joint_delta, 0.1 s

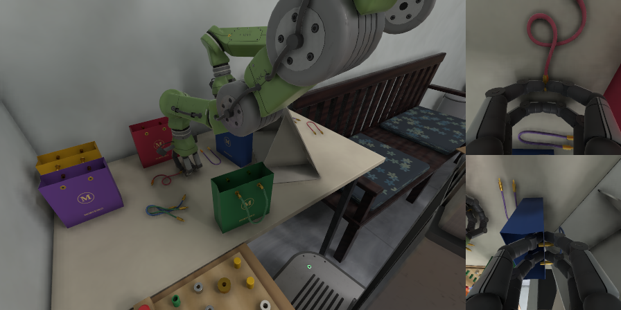R joints -20 30 33 23 140 129 -114, 524 -6 141, -31 1 -95, -4 -100 0, 0, tips 19 -5 146, 18 7 147, -18 7 146, -18 -5 146. L joints -1 17 14 48 152 95 -29, 543 192 -2, 0 0 -100, 100 -2 0, 0, tips 19 10 130, 18 -6 130, -18 -5 129, -18 5 129. Torso joints 821. Base. Camera -17 477 509, 60 -54 -59, -67 -74 -2

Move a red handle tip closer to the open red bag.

R500501498500501499502500t500518490i500474485m500481490r500518491 L490503498498500499510499t500485490i501523481m500522483r500478483 B500500500
